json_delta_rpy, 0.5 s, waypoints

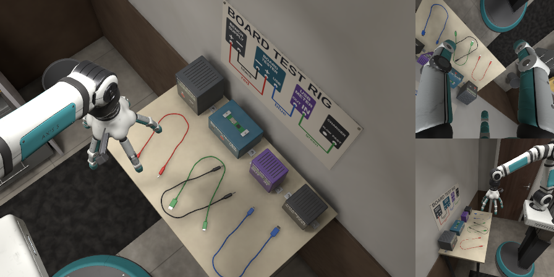R 463 225 443, 0 0 -100, 0 100 0, 158, tips 0 -90 147, 85 -28 147, 53 73 147, -53 73 147, -85 -28 147. Base. Camera 437 -222 1369, 20 33 -92, 85 -53 -1

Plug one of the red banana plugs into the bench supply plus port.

{"arm": {"position": {"x": 4.1, "y": -0.2, "z": -0.7}, "rotation": {"roll": -0.1, "pitch": 0.2, "yaw": 0.0}}, "base": {"forward": 54.9, "left": 51.8, "turn_left": -0.1}}
